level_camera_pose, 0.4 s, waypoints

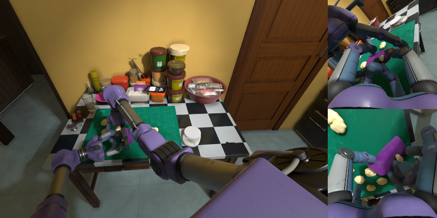R -230 689 601, 0 100 0, -94 0 -35, 55, tips 0 -38 169, 127 0 171, 0 37 168, -128 0 169. L -227 681 535, 81 18 56, 58 -14 -80, 26, tips 0 22 179, 35 0 179, 0 -23 181, 26 0 114. Camera 779, 0 65 76, 100 0 0
R442672400500600500406500465055t500500500i500500500m500500500r500500500 L443670384581518556558486420026t500500500i500500500m500500500r500500500

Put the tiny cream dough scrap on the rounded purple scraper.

R443673400500600500406500465040t500510494i499500500m501485492 L442669383581518556558486420025m500501499
